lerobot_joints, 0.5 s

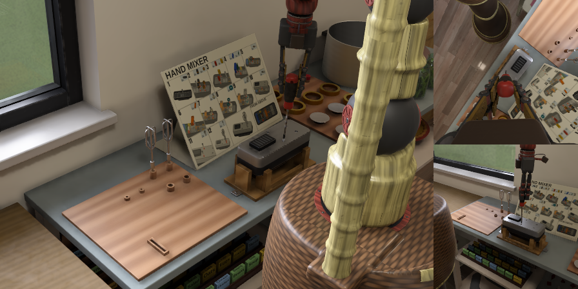R joints 39 6 40 93 0 42 -164, 434 -330 298, 0 0 -100, 82 57 0, 30. Torso joints 377. Base. Camera -334 888 1038, 53 -64 -55, -75 -66 5
{"j1.pos": 39.5, "j2.pos": 5.7, "j3.pos": 39.7, "j4.pos": 92.8, "j5.pos": 0.2, "j6.pos": 41.6, "j7.pos": -164.1, "grip.pos": 23, "t1.pos": 377.4, "forward.pos": 0.0, "left.pos": 0.0, "turn_left.pos": 0.0}

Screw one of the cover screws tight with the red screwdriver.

{"j1.pos": 39.3, "j2.pos": 6.2, "j3.pos": 40.1, "j4.pos": 92.7, "j5.pos": -0.3, "j6.pos": 40.5, "j7.pos": -160.5, "grip.pos": 1, "t1.pos": 377.3, "forward.pos": 0.1, "left.pos": -0.1, "turn_left.pos": 0.0}
